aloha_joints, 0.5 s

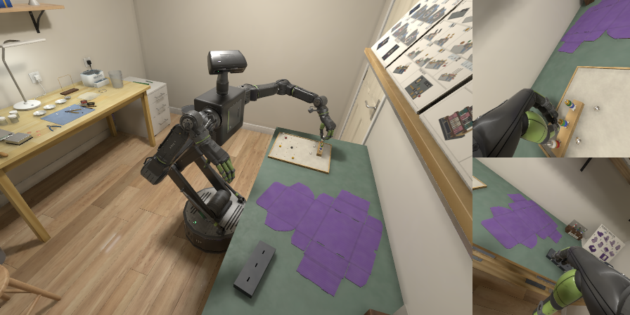R joints -25 69 82 128 94 -111 18, 255 -441 251, 0 0 -100, 100 0 0, 96, tips 15 -12 123, 21 106 124, 4 106 125, -13 107 122, -28 104 102. L joints 92 62 -92 85 94 -53 -5, 571 327 103, 1 1 -100, -88 47 0, 7, tips 15 -35 124, 24 -58 125, 6 -57 126, -10 -42 57, -22 -41 52. Torso joints 354. Base. Camera 588 -1036 835, -32 73 -60, 89 45 6
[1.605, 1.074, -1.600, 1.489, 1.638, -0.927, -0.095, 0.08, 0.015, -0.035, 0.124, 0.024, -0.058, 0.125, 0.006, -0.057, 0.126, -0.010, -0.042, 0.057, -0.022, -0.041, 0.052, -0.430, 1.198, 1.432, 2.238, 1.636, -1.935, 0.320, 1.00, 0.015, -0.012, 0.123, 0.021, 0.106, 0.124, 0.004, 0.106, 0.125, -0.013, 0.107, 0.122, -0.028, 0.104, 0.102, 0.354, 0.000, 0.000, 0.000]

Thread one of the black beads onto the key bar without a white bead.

[1.624, 1.072, -1.588, 1.488, 1.644, -0.961, -0.093, 0.00, 0.014, -0.043, 0.122, 0.023, -0.055, 0.124, 0.006, -0.052, 0.124, -0.011, -0.042, 0.057, -0.021, -0.041, 0.052, -0.430, 1.198, 1.432, 2.238, 1.636, -1.935, 0.320, 1.00, 0.015, -0.012, 0.123, 0.021, 0.106, 0.124, 0.004, 0.106, 0.125, -0.013, 0.107, 0.122, -0.028, 0.104, 0.102, 0.354, 0.000, 0.000, 0.000]
